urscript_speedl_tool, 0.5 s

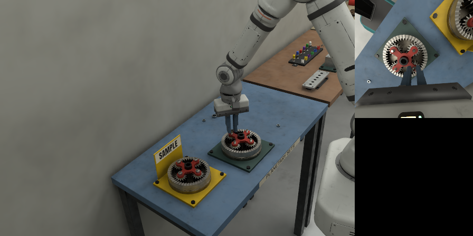R 119 725 1019, 1 100 -1, -99 1 -15, 12. Base. Camera 814, -6 54 84, 99 11 0

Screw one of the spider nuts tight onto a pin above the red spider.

speedl(in_tool([-0.016, 0.001, 0.011, 0.00, 0.00, 0.00]), a=5)
rq_move(238)
set_base([0.000, 0.000, 0.000])
